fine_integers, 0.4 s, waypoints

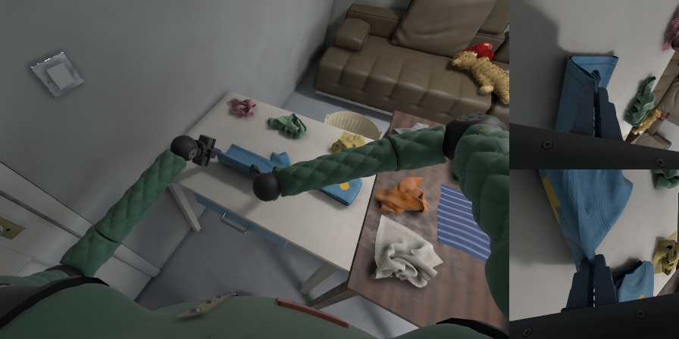R 617 -48 846, 62 -26 -74, 68 -29 67, 4. L 734 225 846, 59 -32 -74, 69 -26 67, 4. Base. Head 6 53. Camera 136 9 1562, 59 6 -81, 10 -100 0
61678,-4827,84606,20649,13652,5293,374,73412,22531,84599,20429,13538,4421,391,0,0,0,985,9294

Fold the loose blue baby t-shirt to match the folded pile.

59061,-3736,82206,20466,13527,5452,33,70751,23627,82161,20262,13411,4566,10,-3,-15,3,982,9295
